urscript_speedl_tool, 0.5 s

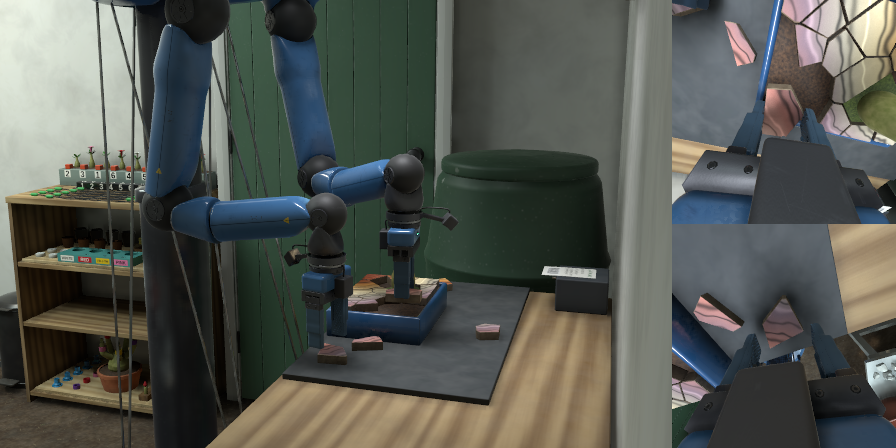R -21 487 1354, 0 100 0, -53 0 -85, 66. L 127 433 1467, 1 100 -1, 24 0 97, 48. Base. Camera 546, 0 20 98, 100 1 0

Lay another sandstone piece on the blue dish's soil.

speedl(in_tool([0.000, 0.000, 0.000, 0.00, 0.00, 0.00]), a=5) # right
rq_move(75) # right
speedl(in_tool([0.009, -0.009, 0.012, -0.01, 0.01, 0.15]), a=5) # left
rq_move(151) # left
set_base([0.000, 0.000, 0.000])
